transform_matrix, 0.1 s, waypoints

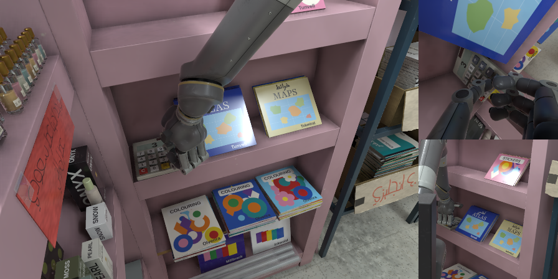R 736 -64 987, 47 -13 -87, -84 24 -49, 0, tips 0 0 176, 30 14 132, 0 15 132, -30 14 132. Camera 369 380 1455, 39 -69 -61, -89 -45 -6
matrix: -0.271 -0.840 0.470 0.736 -0.963 0.238 -0.131 -0.064 -0.002 -0.488 -0.873 0.987; gripper: 0.000; thumb: 0.000 0.000 0.176; index: 0.030 0.014 0.132; middle: 0.000 0.015 0.132; ring: -0.030 0.014 0.132

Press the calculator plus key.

matrix: -0.278 -0.840 0.467 0.728 -0.961 0.244 -0.134 -0.064 -0.002 -0.486 -0.874 0.967; index: 0.030 0.015 0.132; ring: -0.030 0.015 0.132
